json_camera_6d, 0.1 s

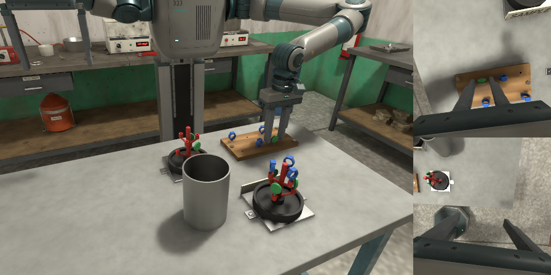R -360 -183 652, -2 86 51, -95 15 -29, 128. L 221 -2 879, -2 86 51, -92 18 -35, 41. Base. Camera 480, 2 -86 -51
{"right": {"position": [-0.360, -0.183, 0.652], "rotation": [0.324, 0.489, -0.810, -0.946, 0.148, -0.288], "gripper": 0.128}, "left": {"position": [0.221, -0.002, 0.879], "rotation": [0.392, 0.472, -0.789, -0.920, 0.182, -0.348], "gripper": 0.041}, "base": [0.000, 0.000, 0.000]}

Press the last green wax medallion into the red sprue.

{"right": {"position": [-0.360, -0.183, 0.652], "rotation": [0.324, 0.488, -0.810, -0.946, 0.147, -0.289], "gripper": 0.128}, "left": {"position": [0.221, -0.002, 0.879], "rotation": [0.393, 0.472, -0.789, -0.919, 0.182, -0.349], "gripper": 0.001}, "base": [0.000, 0.000, 0.000]}
